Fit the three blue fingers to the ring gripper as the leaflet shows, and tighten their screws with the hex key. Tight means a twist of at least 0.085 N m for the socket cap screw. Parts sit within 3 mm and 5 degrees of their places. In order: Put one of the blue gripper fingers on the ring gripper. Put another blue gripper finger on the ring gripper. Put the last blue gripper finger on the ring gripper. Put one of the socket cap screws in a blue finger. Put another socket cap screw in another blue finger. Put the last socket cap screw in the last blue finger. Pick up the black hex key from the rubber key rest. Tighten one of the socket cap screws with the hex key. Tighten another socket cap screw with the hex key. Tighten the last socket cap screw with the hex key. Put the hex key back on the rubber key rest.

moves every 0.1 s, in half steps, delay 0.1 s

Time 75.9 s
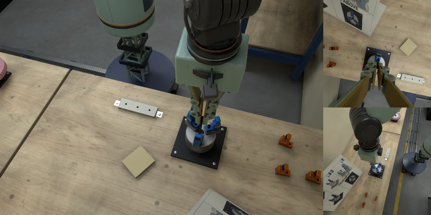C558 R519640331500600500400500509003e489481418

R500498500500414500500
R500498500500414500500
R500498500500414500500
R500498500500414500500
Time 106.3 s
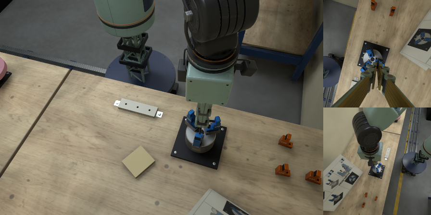C558 R519646331500600500469500405003e490484416

R500502500502584500500
R500502500502582500500
R500502500500582500500
R500502502500582500500
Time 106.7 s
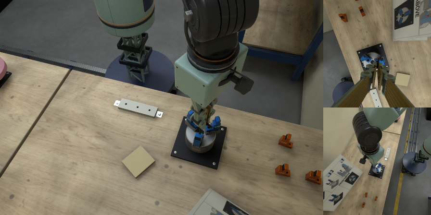C558 R519646331500600500420500440003e490484416

R500502502500584500500
R500502500502582500500
R500502500502582500500
R500502500502582500500
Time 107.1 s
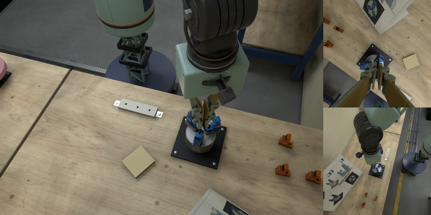C558 R519646331500600500400500496003e490484416

R500502502500582500500
R500502500502582498500
R500502500502584498500
R500502500502584500500
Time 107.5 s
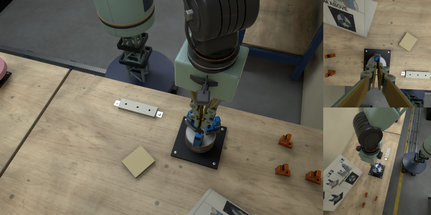C558 R519646331500600500415500553003e490484416

R500502500500582500500
R500502500500582500500
R500502500500582498500
R500502500502582498500
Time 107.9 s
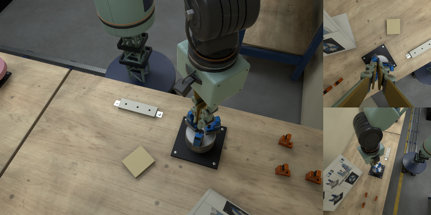C558 R519646331500600500461500592003e490484416

R500502500500584500500
R500502500500584500500
R500502500500584500500
R500502500500584500500
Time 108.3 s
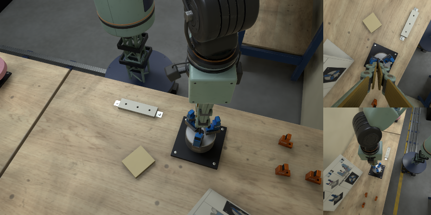C558 R519646331500600500520500598004e490484416

R500502500500580500500
R500502500498552500500
R500502500498522500500
hold
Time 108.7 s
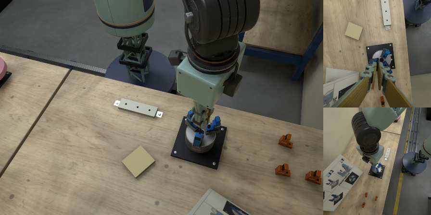C558 R519646331500600501559499581005e490485415

hold
R500502500498476500500
R500502500498454500500
R500502502498462500500
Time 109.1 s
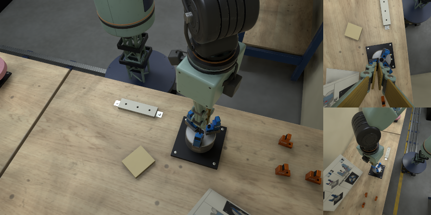C558 R519646331500600500550500586004e490484416

R500498502
R500480500
R500462500502492500500
R502464500502464500500
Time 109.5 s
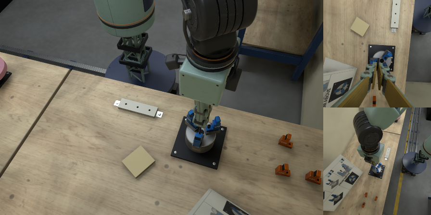C558 R519642332500600500538500592003e489482418

R503484503502436500500
R505500503500420500500
R505500505500414500500
R505498505500414500500
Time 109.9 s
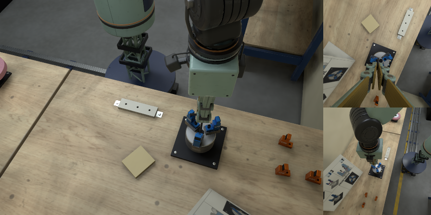C558 R520640332500600500494500600003e489481419

R505498503500416500500
R503498503500416500500
R503498503500414500500
R503500503500414500500
